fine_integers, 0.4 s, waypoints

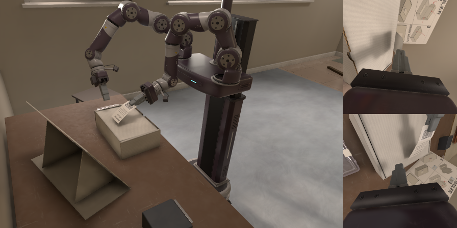R 529 -122 169, -2 62 -79, -4 79 62, 0. L 443 -3 172, 93 4 -37, 37 2 93, 0. Base. Camera 859 954 725, -48 -72 -50, -85 53 5
52872,-12174,16883,708,-29662,-10208,0,44337,-348,17244,14528,15213,10284,24,0,0,0

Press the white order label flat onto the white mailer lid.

52784,-9707,16076,708,-29665,-10196,24,44422,-476,14446,14528,15210,10285,0,26,2,0
